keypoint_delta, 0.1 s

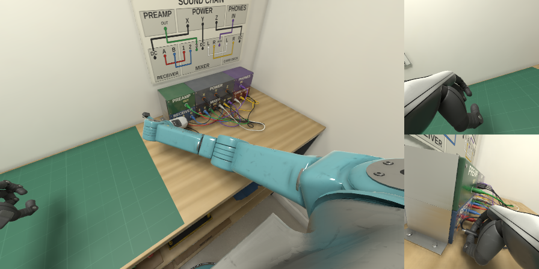R -113 498 544, -12 85 52, 86 -17 48, 0, tips 18 37 105, 18 58 108, 7 46 62. L -445 390 158, 3 88 47, 76 29 -58, 12, tips 17 -28 107, 17 -66 108, 6 -44 74. Base. Head -33 45. Camera 509, 0 71 71, 100 0 0

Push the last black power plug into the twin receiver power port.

R498498502t502514493i503487492m500500500 L500500500497498503504501498t499500500i500500500m500500500 E499500
